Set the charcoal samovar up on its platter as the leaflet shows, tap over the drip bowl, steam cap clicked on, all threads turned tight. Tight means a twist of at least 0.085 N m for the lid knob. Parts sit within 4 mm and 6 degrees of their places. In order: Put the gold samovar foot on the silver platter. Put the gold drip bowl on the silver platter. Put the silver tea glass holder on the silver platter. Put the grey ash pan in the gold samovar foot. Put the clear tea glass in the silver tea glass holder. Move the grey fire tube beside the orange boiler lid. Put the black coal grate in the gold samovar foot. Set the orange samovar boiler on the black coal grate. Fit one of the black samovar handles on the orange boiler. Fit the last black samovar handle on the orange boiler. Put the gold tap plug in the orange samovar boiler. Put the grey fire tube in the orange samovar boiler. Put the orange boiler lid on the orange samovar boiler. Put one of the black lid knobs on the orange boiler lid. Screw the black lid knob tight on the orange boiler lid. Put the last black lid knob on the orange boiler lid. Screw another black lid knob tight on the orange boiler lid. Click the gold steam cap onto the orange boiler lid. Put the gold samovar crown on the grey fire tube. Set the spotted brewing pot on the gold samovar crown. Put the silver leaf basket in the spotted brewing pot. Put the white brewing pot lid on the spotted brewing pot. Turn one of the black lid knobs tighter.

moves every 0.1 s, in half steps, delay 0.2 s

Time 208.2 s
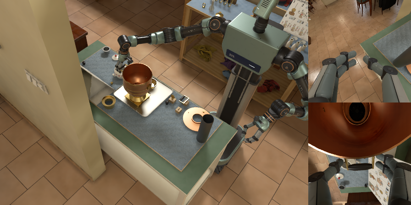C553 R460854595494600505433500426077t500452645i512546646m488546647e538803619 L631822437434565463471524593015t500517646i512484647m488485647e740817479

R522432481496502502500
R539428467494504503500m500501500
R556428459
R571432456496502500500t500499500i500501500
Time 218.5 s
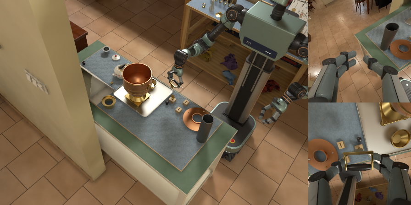C553 R545861568491599494450501587062t500458645i512537646m488537647e596832627 L663823467433565463472524593015t500517646i512484647m488485647e772818509

R436452467500564500500
R438454469500562500500
R438456467500560500500
R438456469500560500500
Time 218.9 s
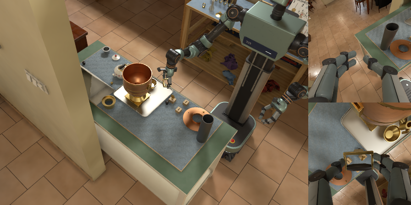C553 R532853561490600498490501600062t500458645i512537646m488537647e589825615 L663823467433565463472524593015t500517646i512484647m488485647e772818509

R442458472500558502500
R445464476500556502500
R454482489500548500500
R466498502498540500500
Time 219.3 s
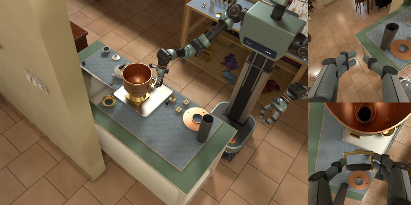C553 R517843553491600504540500592062t500458645i512537646m488537647e580806598 L663823467433565463472524593015t500517646i512484647m488485647e772817509

R477508511498530502500
R483510512500520502500
R493506509500510500500
R498500504
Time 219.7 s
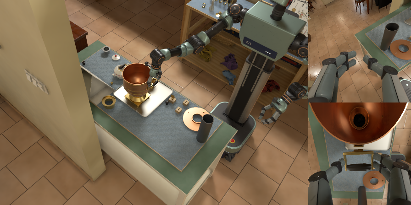C553 R510844553493600505564500577062t500458645i512537646m488537647e577799596 L663823467433565463472524593015t500517646i512484647m488485647e772817509

hold
hold
hold
hold
hold
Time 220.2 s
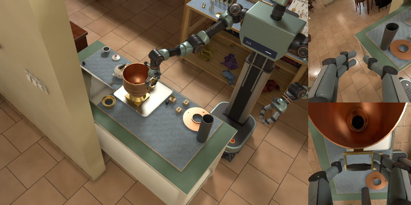C553 R509844554493600506566500575062t500458645i512537646m488537647e577799596 L663823467433565463472524593015t500517646i512484647m488485647e772817509

R502496504
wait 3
R502502502
R500506502498500500500
R500508502
R500506504498500498500
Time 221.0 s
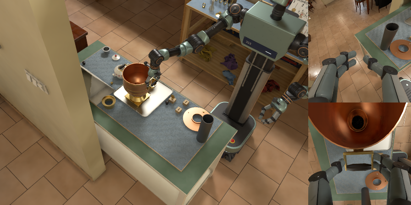C553 R509845554493600505566501576062t500458645i512537646m488537647e577799597 L663823467433565463472524593015t500517646i512484647m488485647e772817509

R502504502
hold
hold
R502496502
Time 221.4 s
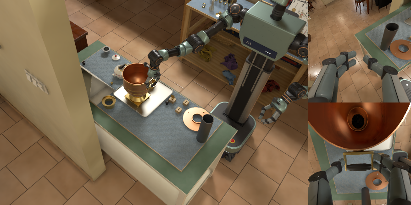C553 R508847554494600504566501576062t500458645i512537646m488537647e577799597 L663823467433565463472524593015t500517646i512484647m488485647e772817509

hold
R502502502
R502506502
R502508502
R502508502
R502510504
